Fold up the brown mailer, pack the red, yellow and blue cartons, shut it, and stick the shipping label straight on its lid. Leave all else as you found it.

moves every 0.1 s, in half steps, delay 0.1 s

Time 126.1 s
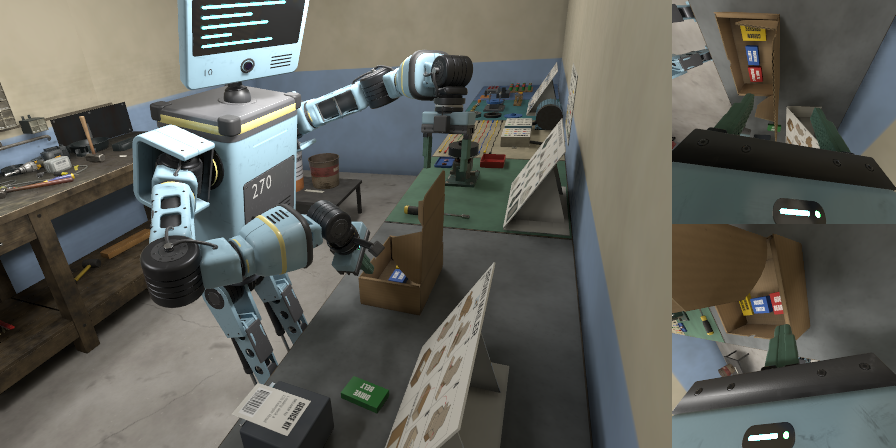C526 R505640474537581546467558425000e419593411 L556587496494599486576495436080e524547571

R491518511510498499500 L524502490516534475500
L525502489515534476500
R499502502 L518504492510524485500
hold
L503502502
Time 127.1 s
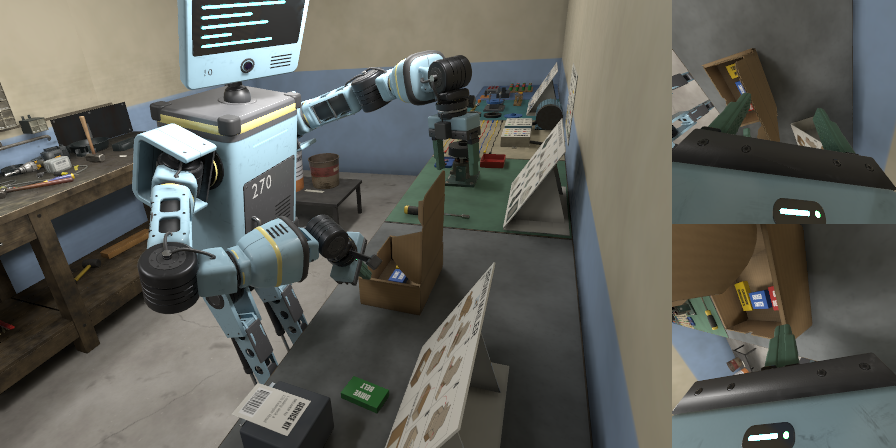C526 R505645476537578550469561427000e419595411 L562588494509599496559491420088e519548563

R513530501502498501500 L503520502
R509520500 L494514503497500496500
L483510506496500491500
L478512511495500488500e520478555
L474516511493500487500
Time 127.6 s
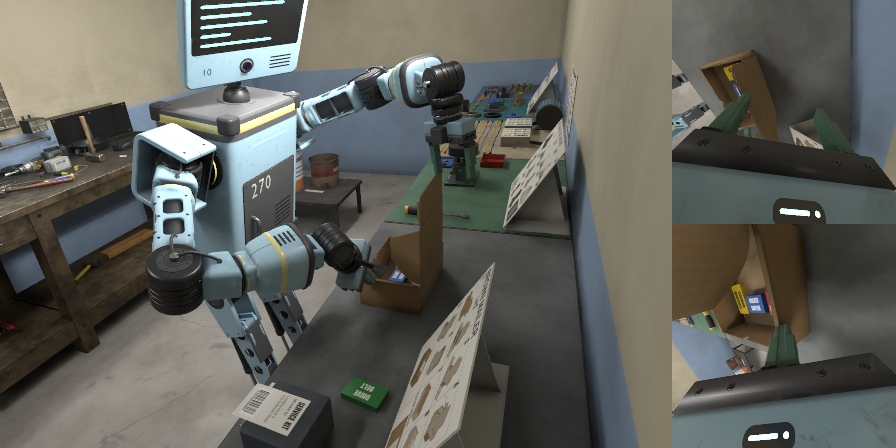C526 R507648476536578551470562427000e420596412 L559590496514599494559486420087e523545571

L466520516493500487500
L457526520493500487500
L454538525487494482500
L452550528483488477500
L461560529479476479500
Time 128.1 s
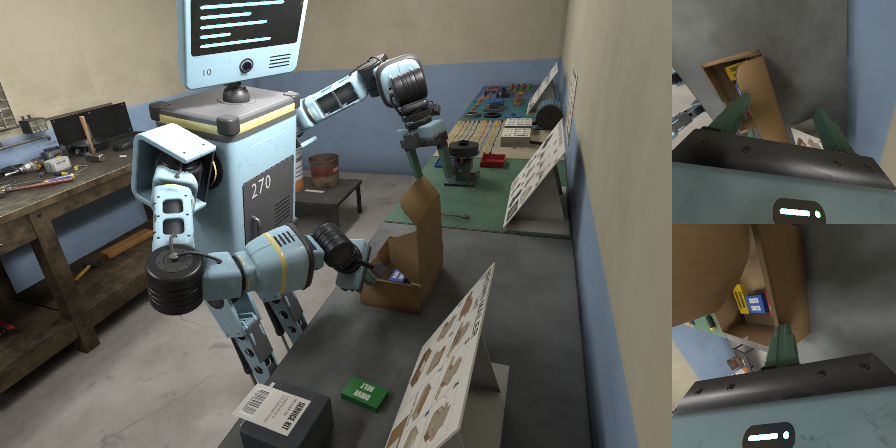C526 R507648476537578551470562428000e420596412 L546595502528595487560473424088e526540587

R502510501497500501500 L473562528477464487500
L488556521483462502500
L500544512492466514500e506514501
L506536506499468522500
L505536503501470523490
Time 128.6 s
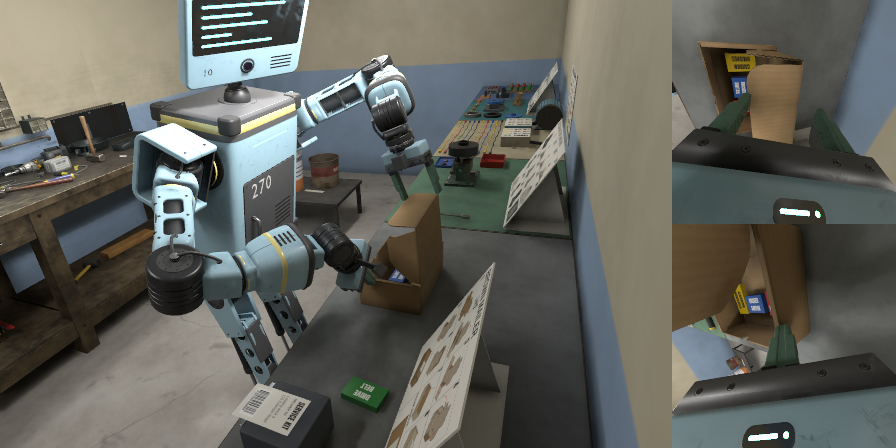C526 R507648476536578551470562427000e420596412 L543608508528595487581469450088e529543591

L503540502502478522500
L500548500505490519477
L492540502505498512500
L482530508503500504484
L474524513501500503500
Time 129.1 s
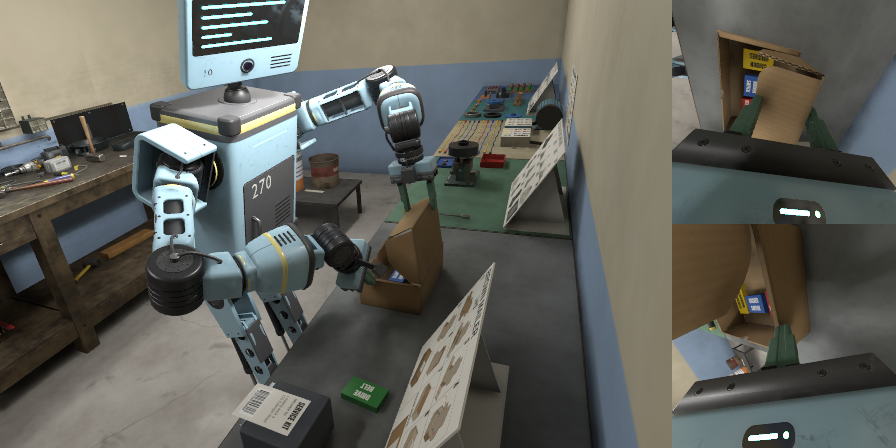C526 R507648476536578551470562427000e420596412 L541617509516598493589483458051e530549589

L471526516
L467536518499500497500
L464548519497500489500
L468554517492500482500
L473556515489500475503
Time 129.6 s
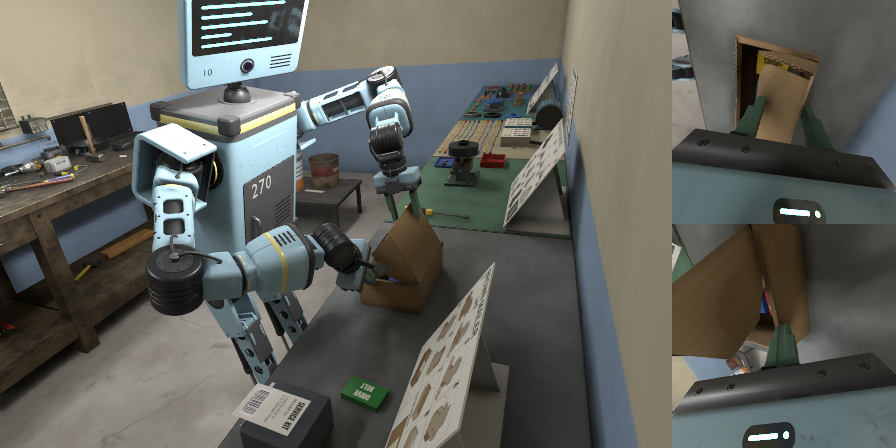C526 R507648476536578551470562427000e420596412 L532625513520597491588477459051e531550592

L480554512488500473500e499502493
L484550507488500473500e500506484
L491542504488500477500e500512484
L494536503492500482500
L497528501495500488500
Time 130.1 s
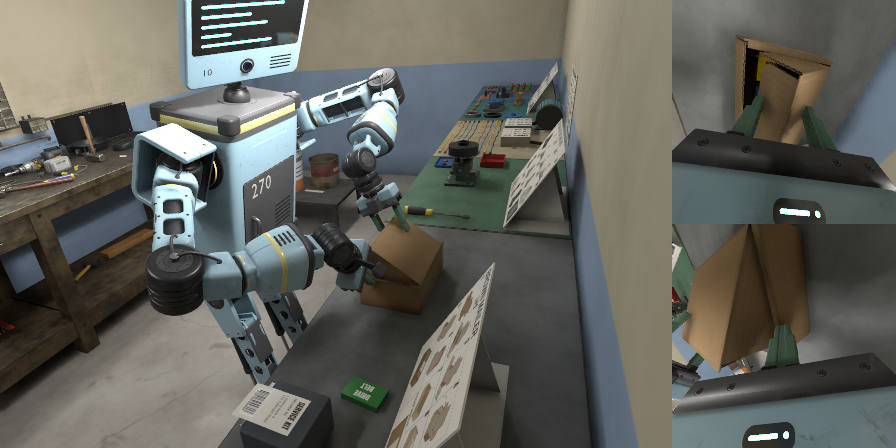C526 R507648475537578551470562427000e420596412 L527637515544588480579452463055e531552589

L497530501497500496509
L490522506504502509500
L476510514512502523515
L472506517517500532500
L474512513517500535500
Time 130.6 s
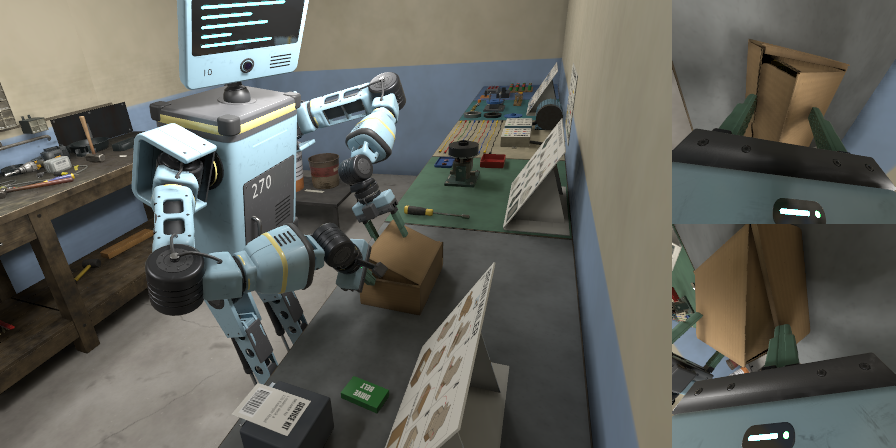C526 R507648476536578551470562427000e420596412 L523641517536592483583460461073e532554589

L482518508515500531500
R502510501 L486522504512500527500
L492524502508500518500
L496526503506500510500
L499522502
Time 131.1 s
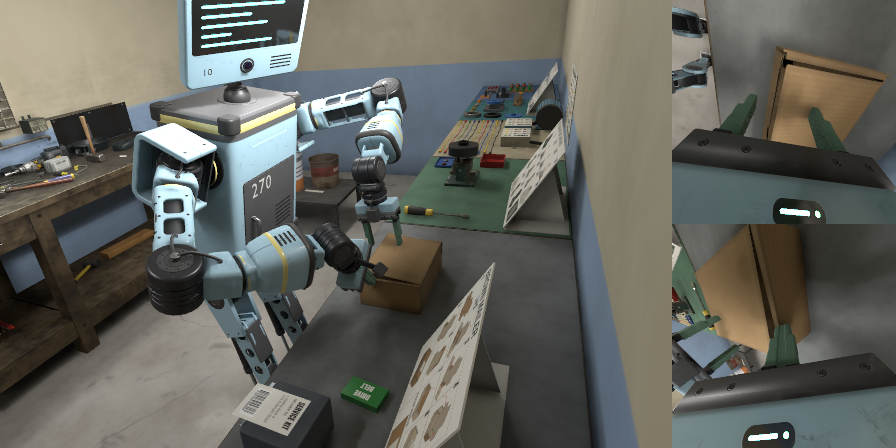C526 R507648476536578551470562427000e420596412 L519647519514599494590485458073e533559589

L502516501501500503500
hold
L502504501e499496497
hold
hold
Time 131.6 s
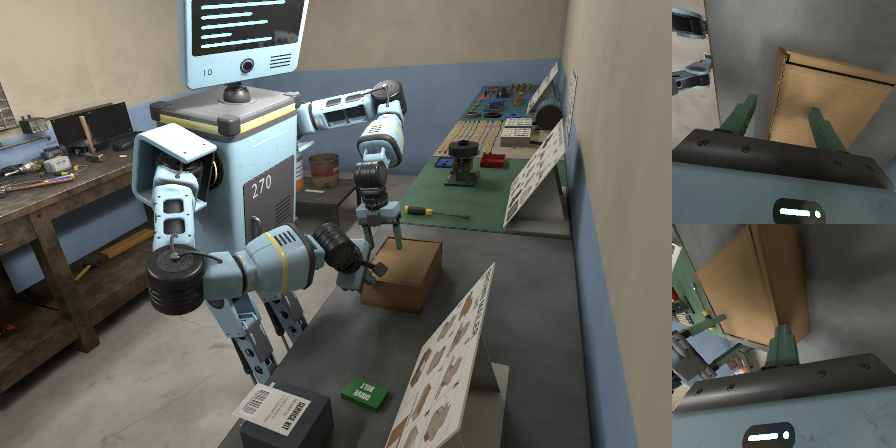C526 R507648476536578551470562427000e420596412 L519649519513599494590486458073e533560589

R490480485485502506500 L499468502
R480452466474504511510 L502438505500500500489
R481442448480518507507 L525432521501498503500
R483458436493532501512 L552454538503494506487
R491478429503542495500 L572472547503492506500
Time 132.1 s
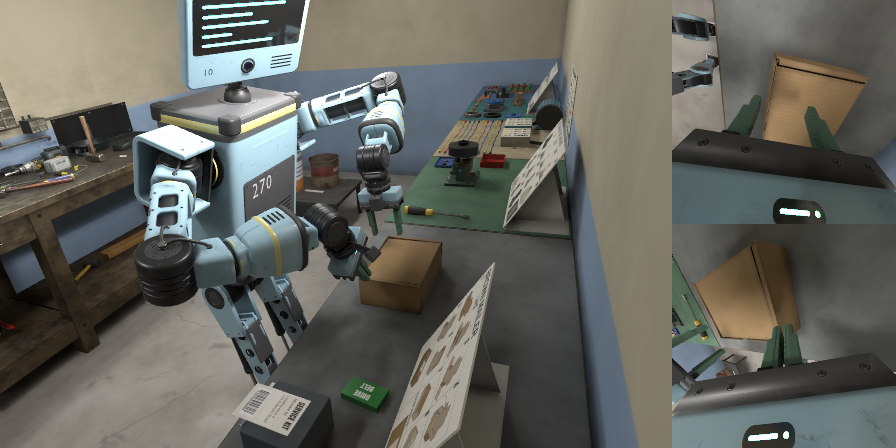C526 R503638465538585536458551425010e415589409 L524636524511599495591488460051e533554597

R497490423508548490508 L582484550503492506489
R500496422511552488500 L583490553503490506500e501502556
R497496423512552486507 L583490553503490506490e500502550
R497496423512552486500 L582488550503492506500e499506543
R498496421514552487507 L584488551503492506490e498508537
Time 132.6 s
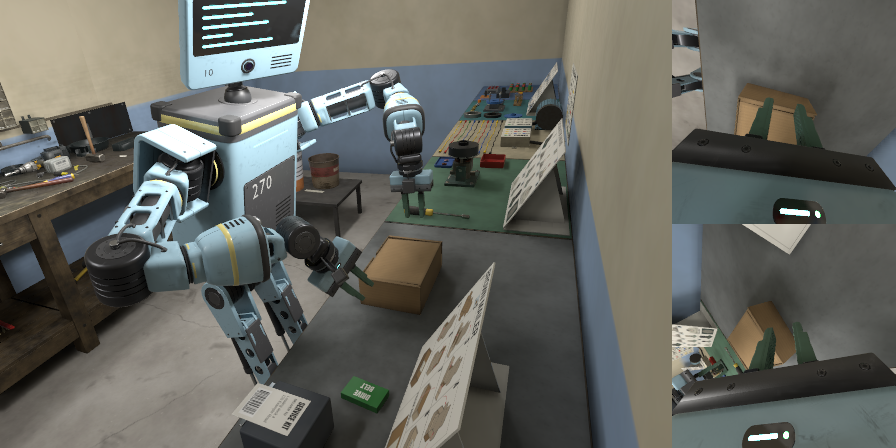C526 R502636444561577520435563456025e397586407 L547632538505600498594494467030e533555612

R501496420513552489500 L582488550502492505500e497508530
R501496420511552488507 L578490550502492505493e499508522
R498498421511552488500 L568494542502492505500
R497498423511552488507 L554494535503494504500
R498494421512550486500 L531494517
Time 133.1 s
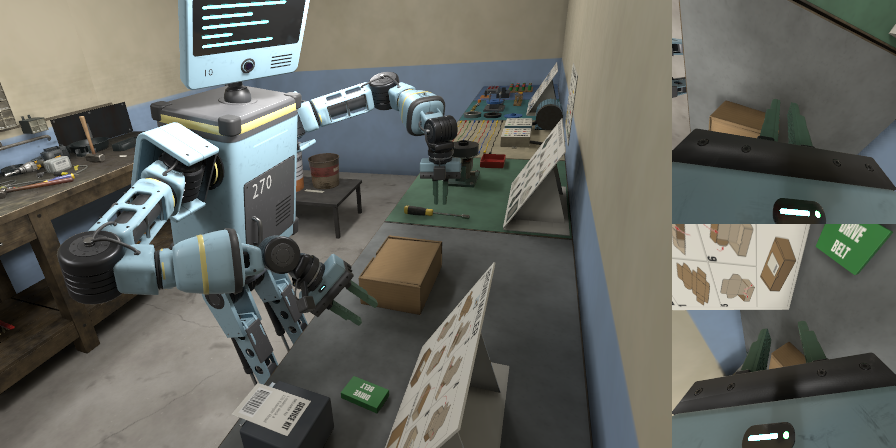C526 R501635425572569498431572493045e389585408 L565630549500600499596499473013e533557617

R498496430511546488500 L510500506
R499498456507528492500 L500502500
hold
R500500500500502500500
hold
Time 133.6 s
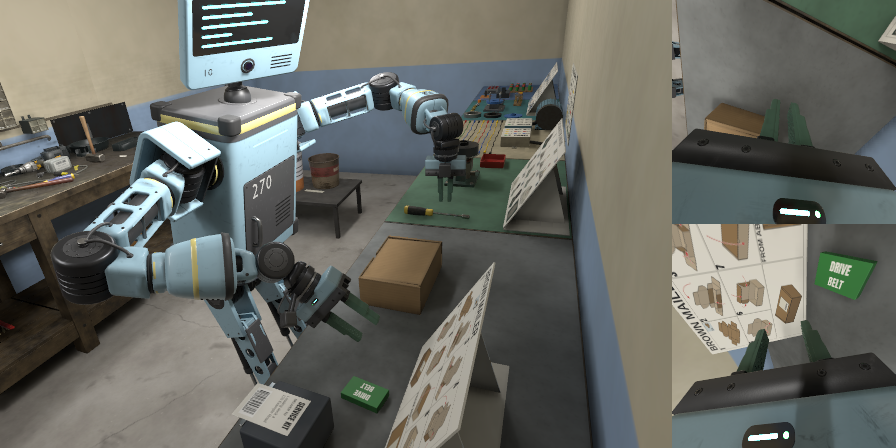C526 R501634413575564482438577515046e386585408 L567629550500600500596500474013e533557618

hold
B499500500
B493501495
B481504487
B467508478
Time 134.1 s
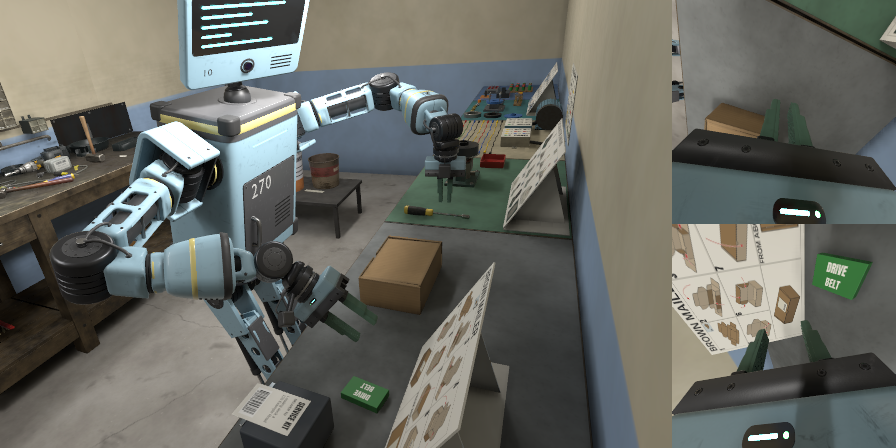C526 R499634413574564482438577516046e385585409 L567630550500600500596500473013e532557618

L492496507500500500500 B454511471
B446513466
L496498503 B442514462
B441515462
B444514463
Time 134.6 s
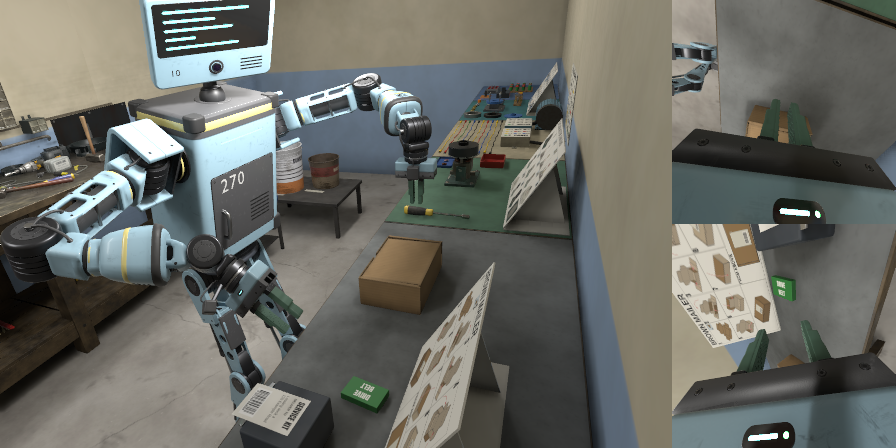C526 R455634425571564472441577524046e341585436 L541629551500600500592500460013e517557622

B450512467
B458510473
B470507481
B485504489
hold
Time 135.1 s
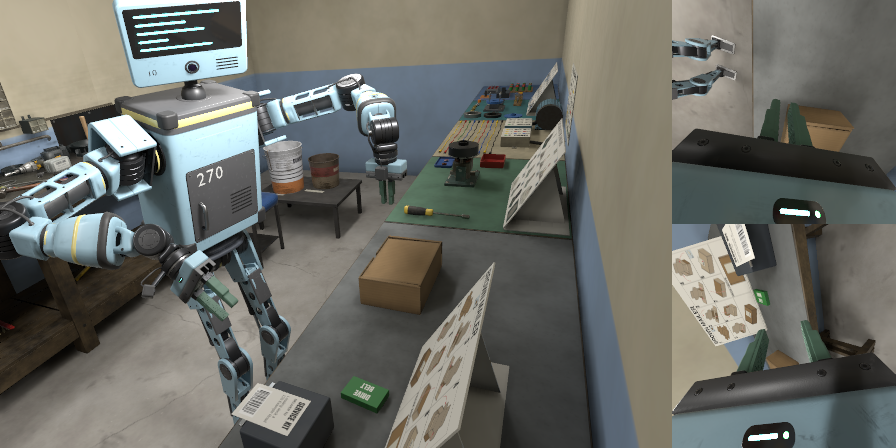C526 R428633436569564465443577529046e317585456 L524629554500600500588500452013e508557626

hold
hold
hold
hold
hold
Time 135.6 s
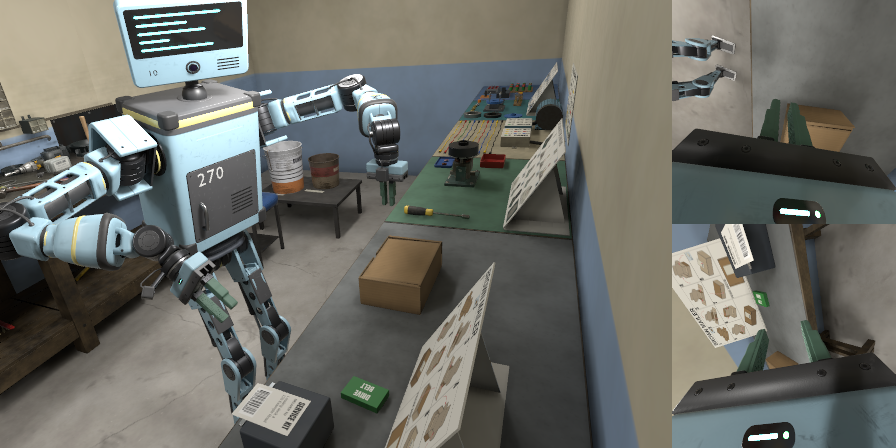C526 R429634435568564465443577529046e316585457 L525629553500600500588500452013e507557626

hold
hold
hold
hold
R507500463
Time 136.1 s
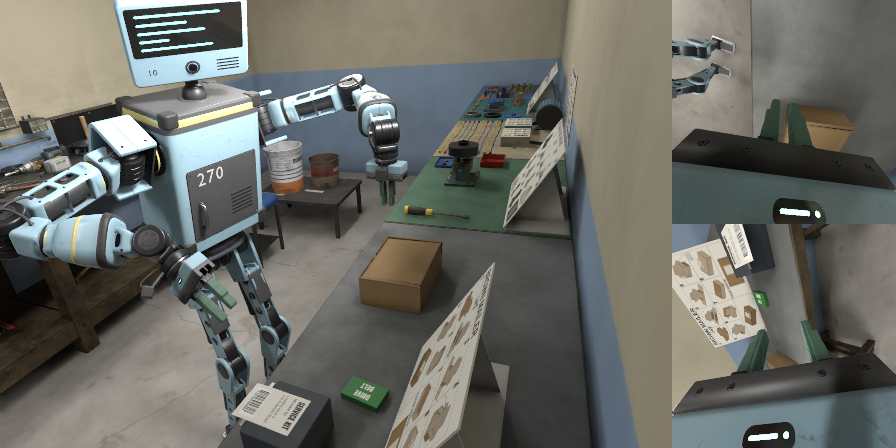C526 R429634435568564465443577529046e316585457 L525629553500600500588500452013e507557626

R518502423
R524500399
R522500394
R520500397
R520500406
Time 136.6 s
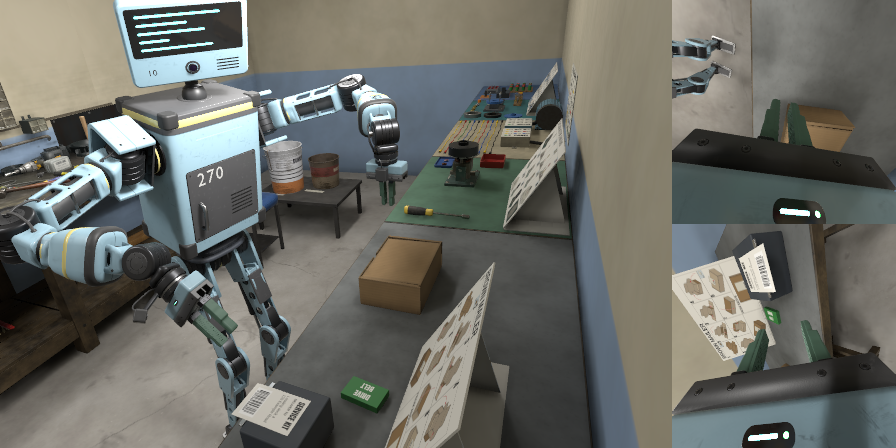C526 R434634410569564465443577529046e325587454 L525629553500600500588500452013e507557626

R516500422
R512500441
R507500467
hold
hold
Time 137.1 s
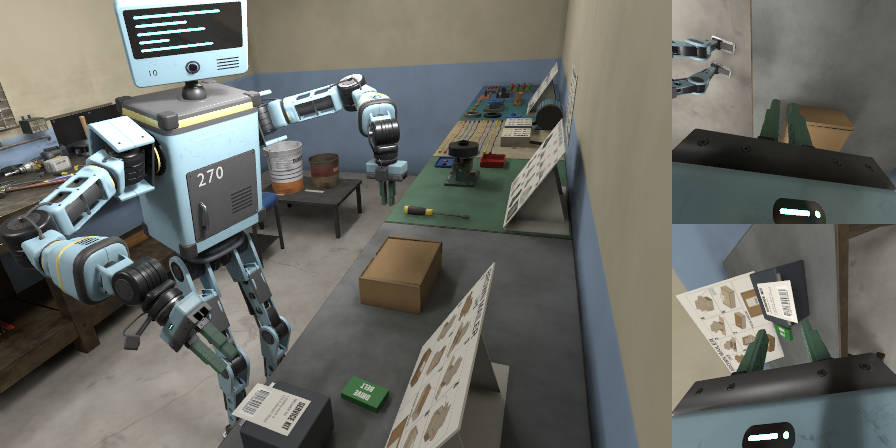C526 R436634397569564465443577529046e332589452 L525629553500600500588500452013e507557626

hold
R510524483493502487500
R521544466488502473500
R530554462485500469500
R536544463486500472500
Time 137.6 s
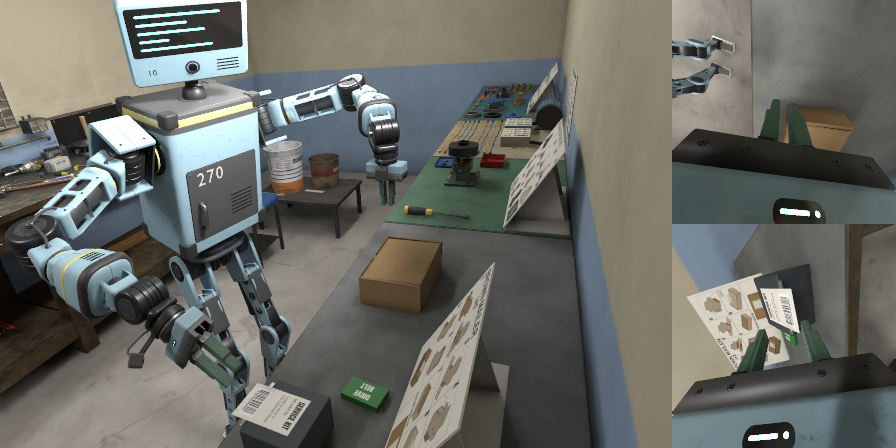C526 R440641391577550461455586523046e335595453 L525629553500600500588500452013e507557626

R536534472490500481500
R532522479494502490500
R518512487
hold
R499500497
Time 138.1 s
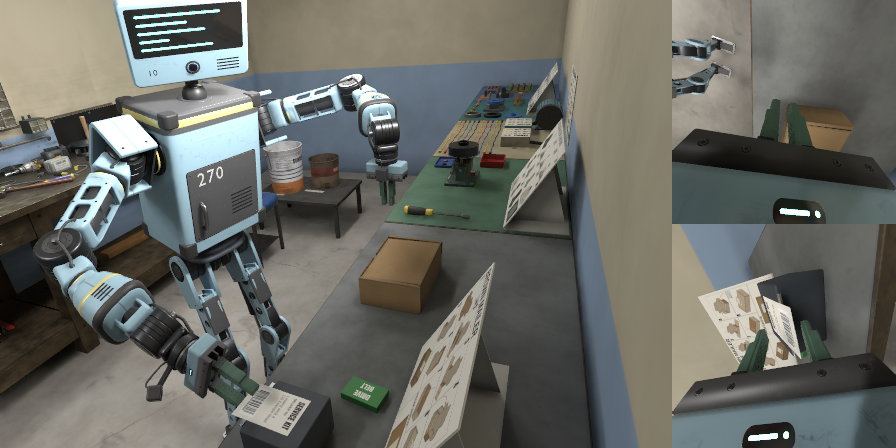C526 R447646387581541458464591519046e343602454 L525629553500600500588500452013e507557626

R500500500500500500460
R502500501500500500460
R502500501500500500460
R500500500
hold
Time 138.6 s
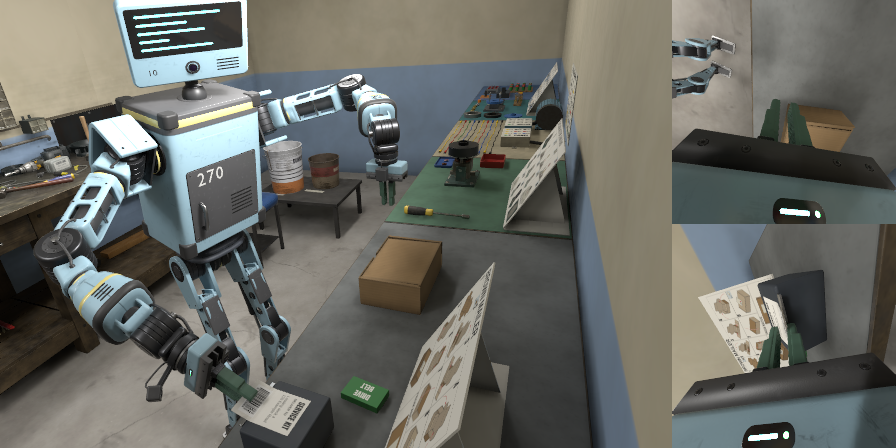C526 R447646387581541458464591519000e344602454 L525629553500600500588500452013e507557626

hold
hold
hold
R503478499506498510500 L522500501
R509452496512500523500 L545500502
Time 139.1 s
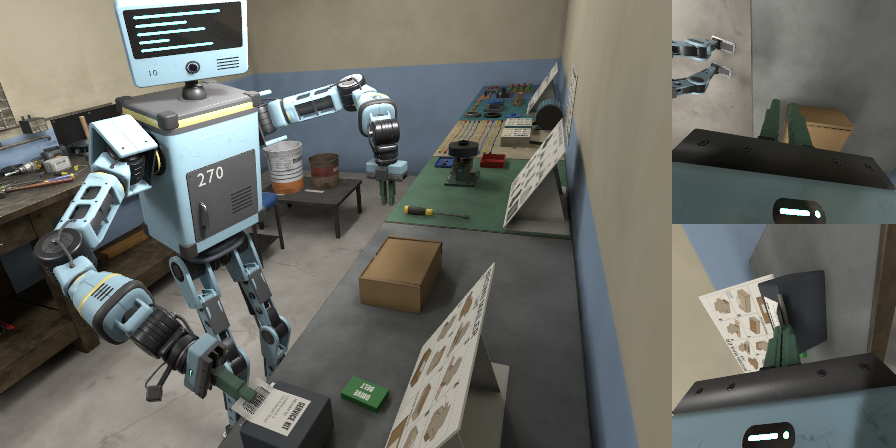C526 R447645387580544459461590520000e344600454 L527629553500600500588500452013e507558626

R519426490514500528500 L558498502
R526416489515500531500 L558500502
R534418509512500523500 L536500502
R540426536507500513500
R540458568
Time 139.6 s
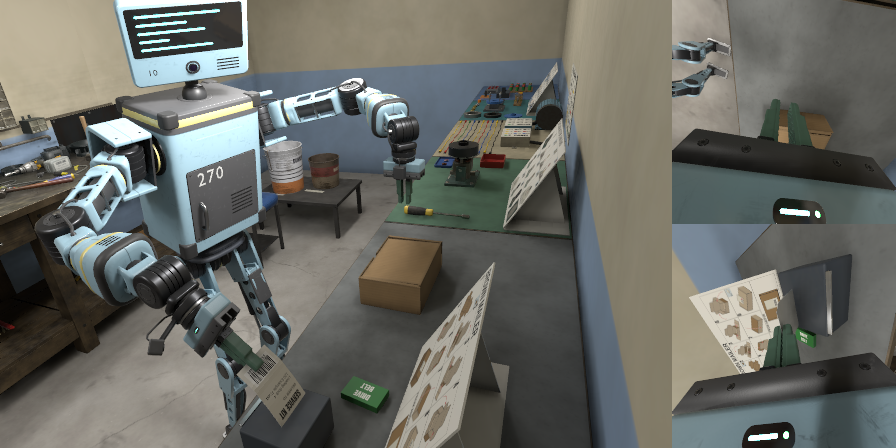C526 R455625389569564465443577530000e353586450 L538629553500600500588500452013e508560623

R539482590499498502500 L500498500
R540496602
R543496604
R541496603
R541496603
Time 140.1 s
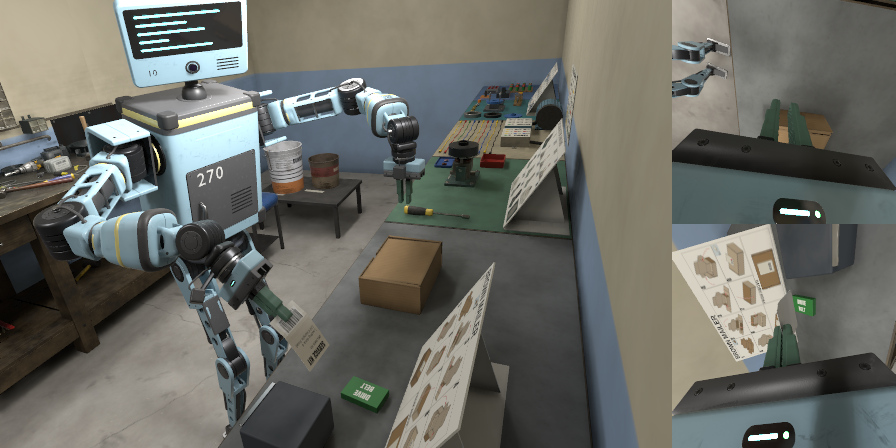C526 R466622415568564465442577529000e354585450 L538629553500600500588500452013e508560623

R541496603501498498500
R541496603
R540496602500498500500
R541498603
R540498602502498501500
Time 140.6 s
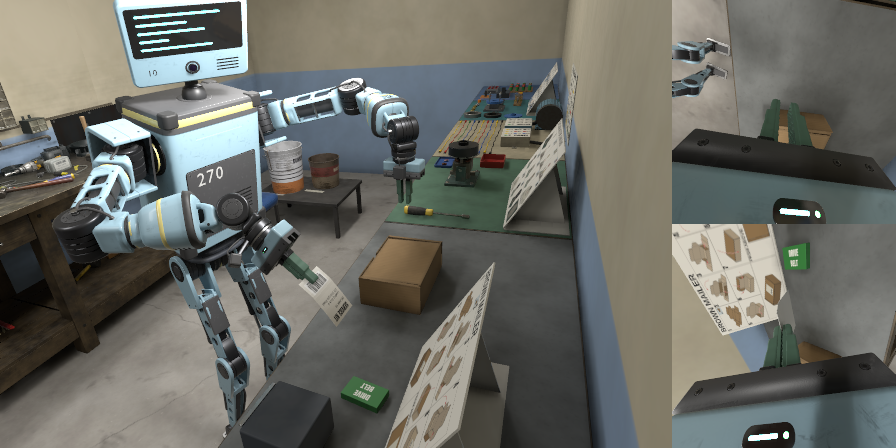C526 R477621443569564466442577528000e364588452 L538629553500600500588500452013e508560623

R541498603
R541496600500498500500
R541496603e565502522
R540496602e570500527
R540496602e572504531
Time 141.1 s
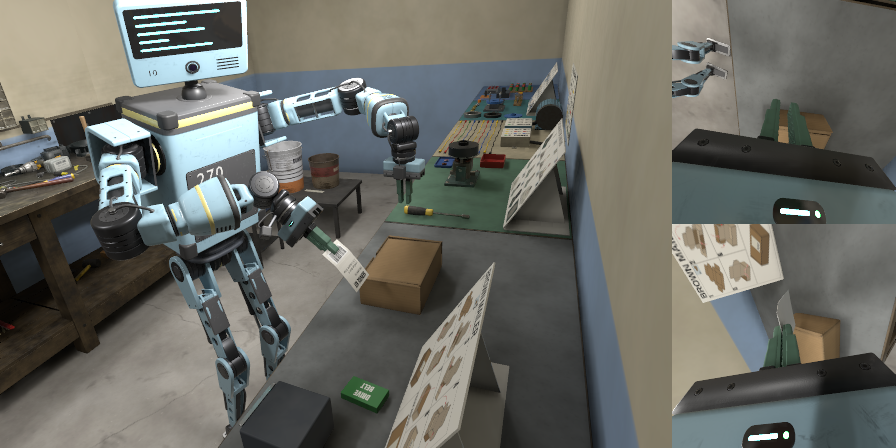C526 R488620468569564467442577527000e377590456 L538629553500600500588500452013e508560623

R540498602500498500500
R541496603
R542494601
R541498603500498500500
R541498603
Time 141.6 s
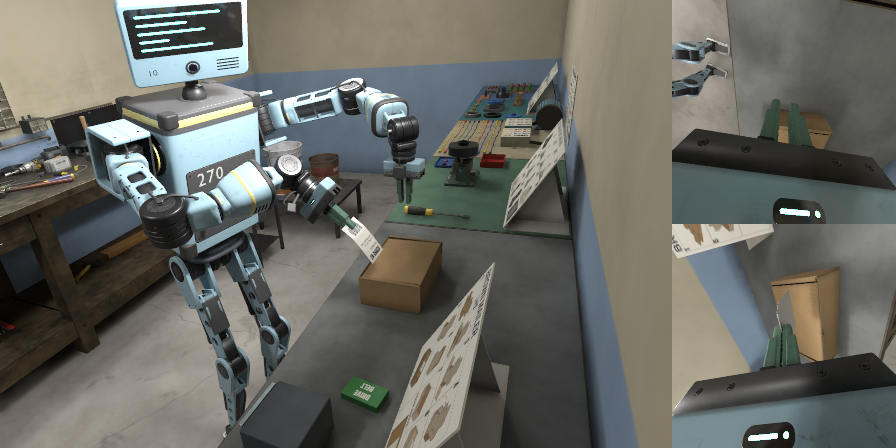C526 R500619498570564468441577526000e401592470 L538629553500600500588500452013e508560623

R540496602
R541496600500498500500
R540498597
R534498587
R527498572e538484555
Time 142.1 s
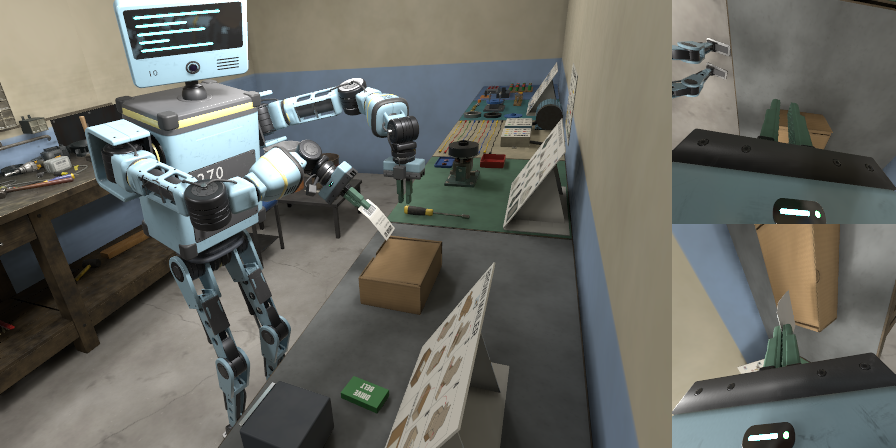C526 R511619524570564469441577526000e418591489 L538629553500600500588500452013e508560623

R516498541e522482530
hold
hold
hold
hold
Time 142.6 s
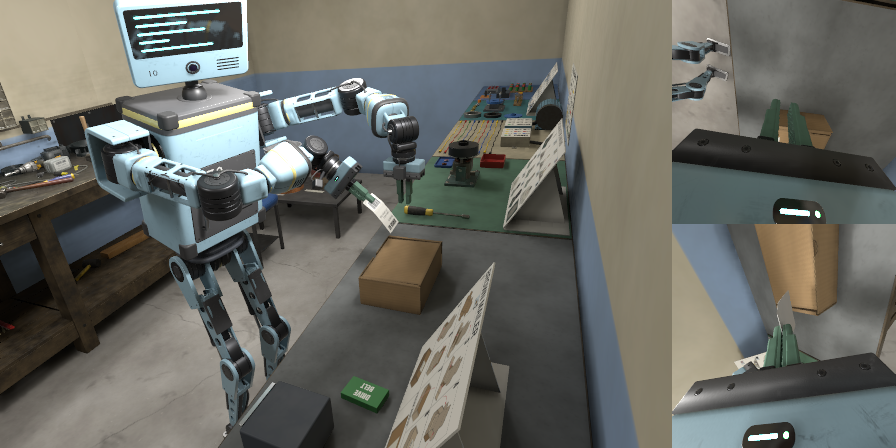C526 R513619529570564469441577526000e421589493 L538629553500600500588500452013e508560623

hold
B504498500
R500500500 B515494500
B529488500
B541483499
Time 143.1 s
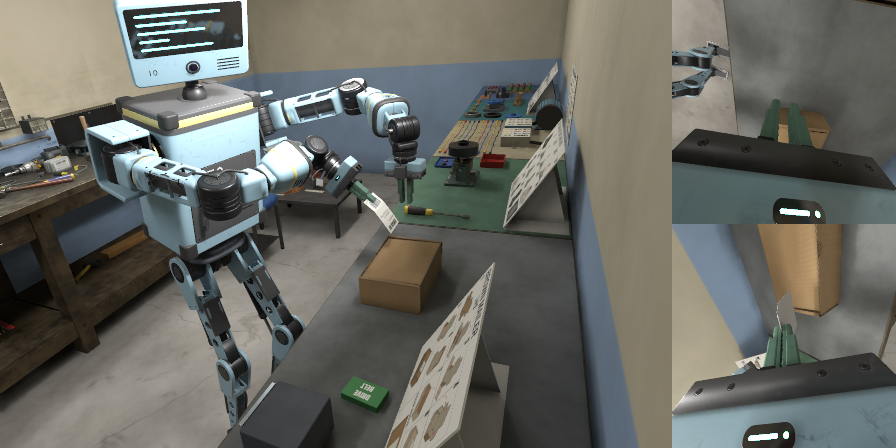C526 R514618527570564469442577525000e422589490 L539628551501600500588499452013e509560621

B549480499
B550480499
B543483500
B532487500
B518493500
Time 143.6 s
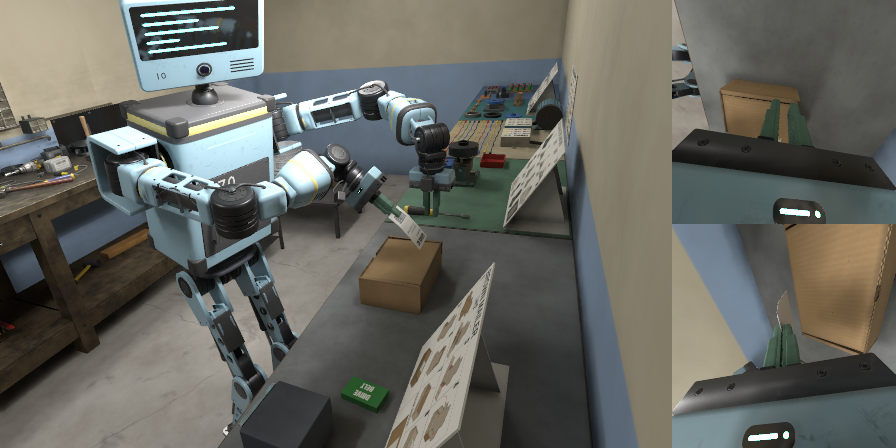C526 R529619502570564469441577526000e435589468 L554630525500600500588500452013e522560598

hold
hold
hold
hold
hold
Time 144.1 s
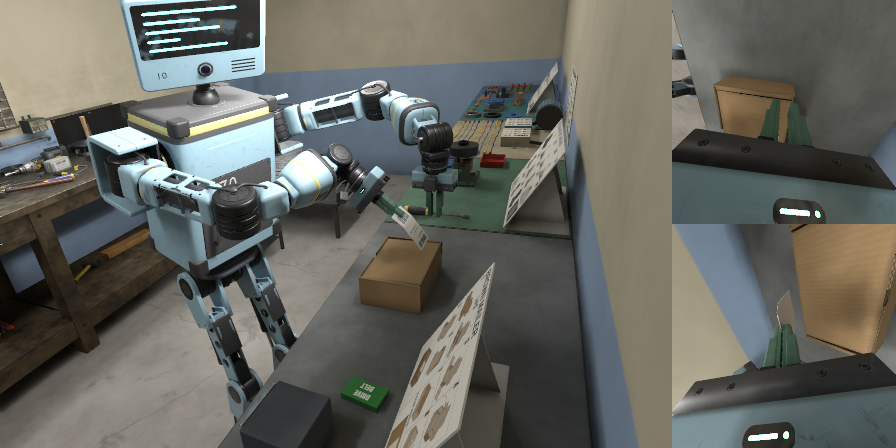C526 R529618501570564469441577526000e437589464 L554629524500600500588500452013e524560594

hold
hold
hold
R495522497
R490544492
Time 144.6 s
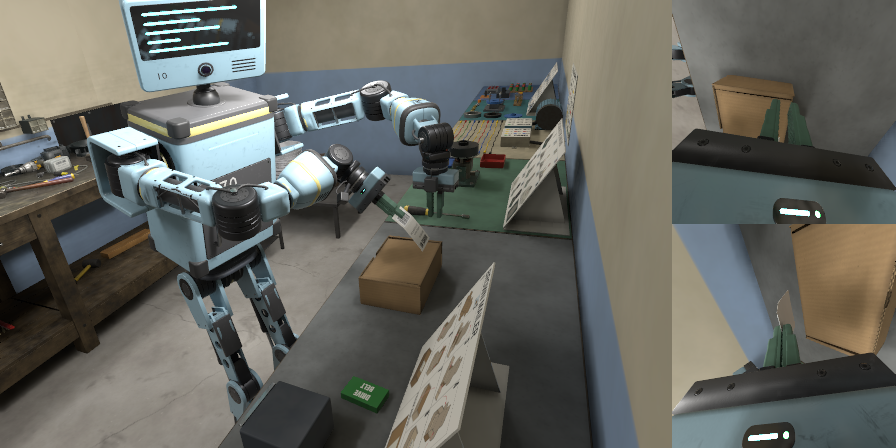C526 R529620500570564469441577526000e437589463 L555629524500600500588500452013e524560594

R488554493e490516490
R486550497501502498500e494504490 L497502496
R482550504e493508492 L482508474
R478550506 L465520448
R480548507e495512497 L455522429
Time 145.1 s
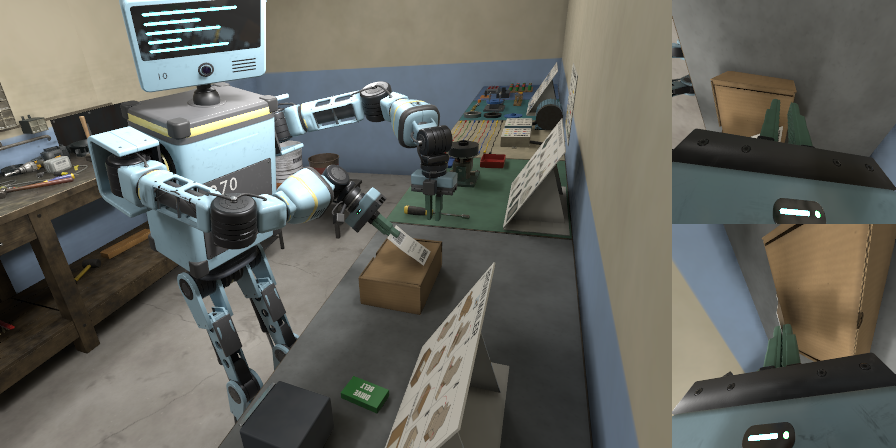C526 R525634500570564468442577526000e435594461 L551631518500600500588500452013e524561589

R480550507e498502499 L449526424
R484544507e499506502 L449532424
R488536505501500503500 L454536426
R494524503 L464544441
L475546459
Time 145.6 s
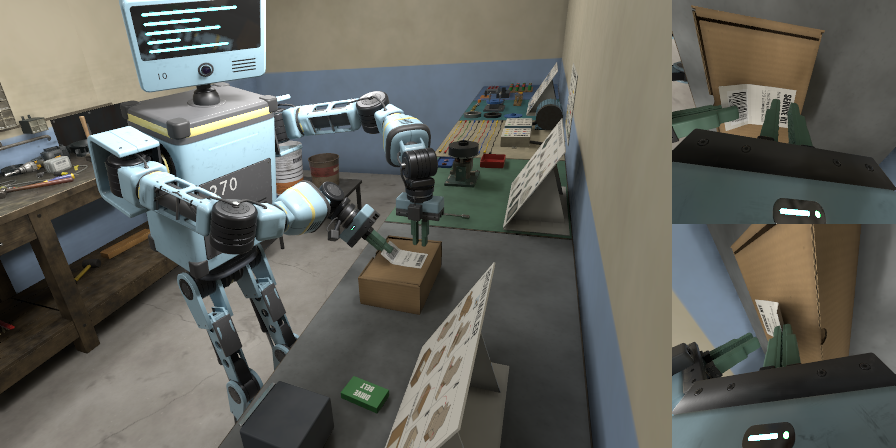C526 R521644501570564468441577527000e434596462 L539640499500600500588500452013e520566571

L487544479
L494536494
L500520500
R499500502500500500514 L501512503
hold
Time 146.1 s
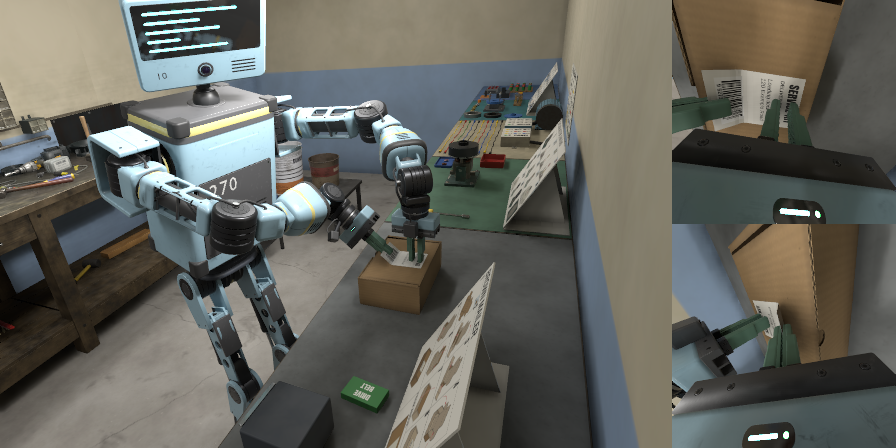C526 R521645501570564468441577526001e434596462 L537647496500600500588500452012e519570568

hold
R499498502
hold
hold
hold
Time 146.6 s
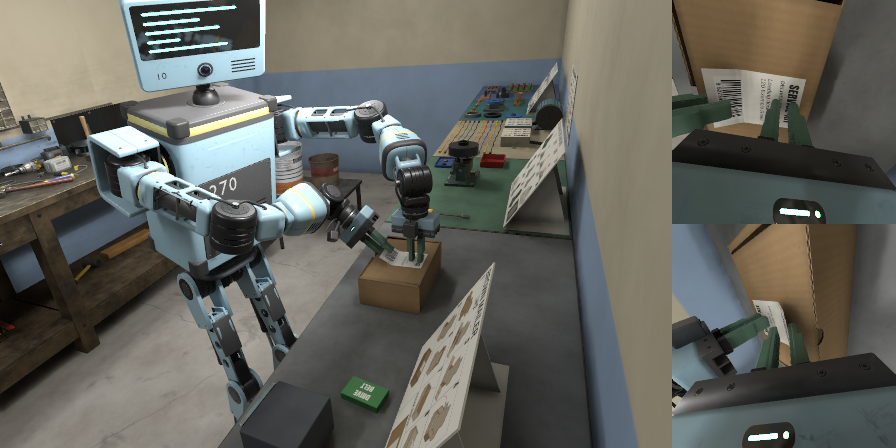C526 R521645502570564468441576527014e434596462 L537647496500600499588499452012e519570568

hold
hold
R504500497
hold
hold
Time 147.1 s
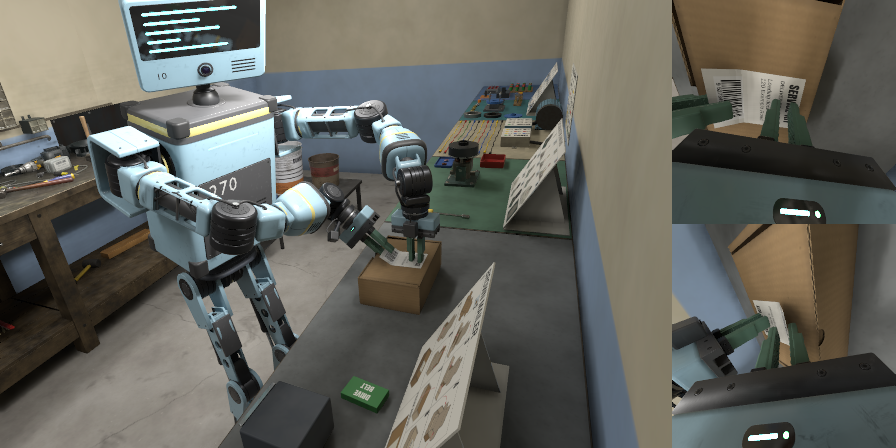C526 R521645501570564468441576527014e434596462 L537647496500600499588499452012e519570569

hold
R476494510e502478492
R452488521e501470487 L501508503
R433472527e495474484 L498498503
R426458523500500500510e493478480 L492486507
R427446500 L463482518
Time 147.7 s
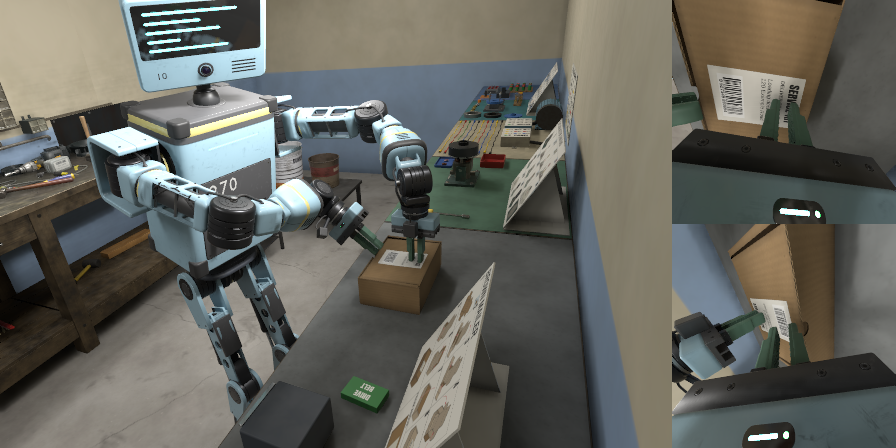C526 R512642505570564468441577527014e434592459 L537646496500600500588500452013e519570569

R432444469500500500524 L439492528
R444450439 L451512523
R454458422500502500514 L476528510
R460464416499502502500 L495524502
R464466421499500502508
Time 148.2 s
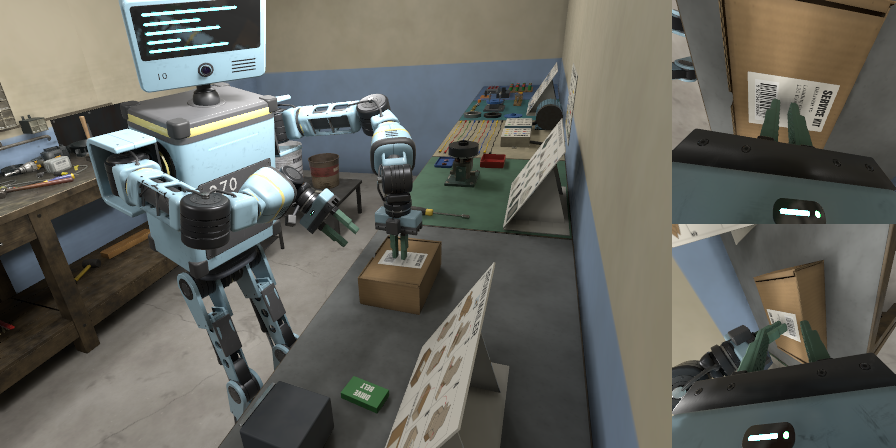C526 R495627494570564468442577527052e420582441 L527647501501600500588499452012e521567574

R471472433 L497496501
R478478449 L495486502e499484502
R488486473 L482484508
L472494514
L477514512
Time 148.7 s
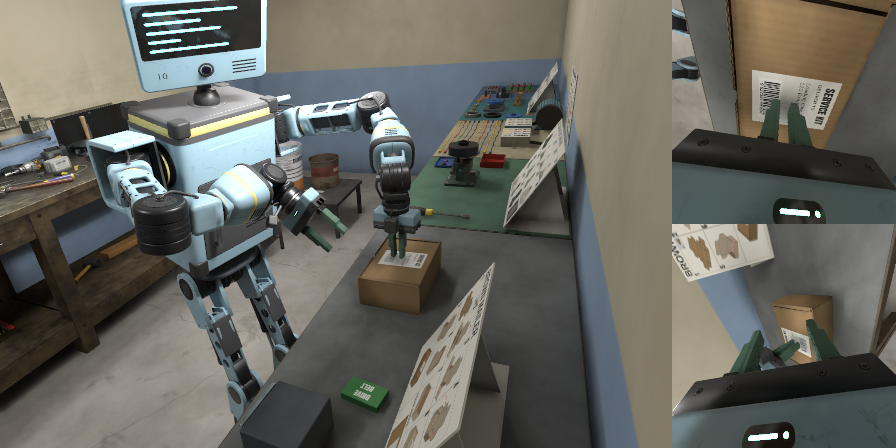C526 R488621480570564469442577527060e410578433 L525645501500600500588500452013e521564575

L490524506
R501502498 L496520500
L498510499
hold
hold
